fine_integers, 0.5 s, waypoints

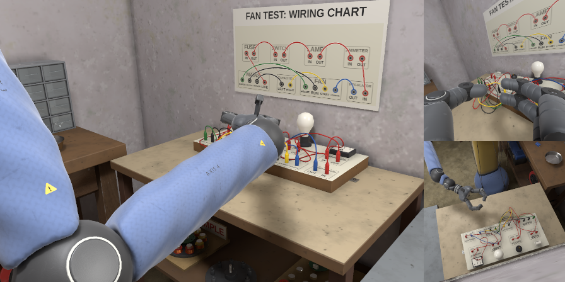R 783 -362 208, 79 60 -12, 56 -79 -26, 23, tips 0 -24 157, 15 21 159, -15 21 159. Base. Camera -94 -909 496, 75 58 -32, 60 -80 -4
78349,-36155,20763,-19576,-3780,-15831,2257,0,-2438,15733,1517,2063,15911,-1517,2076,15928,0,0,0

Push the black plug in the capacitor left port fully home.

82829,-35281,20223,-15605,-6028,-15099,2349,0,-2313,15749,1517,2217,16004,-1517,2219,16009,-11,-7,-3
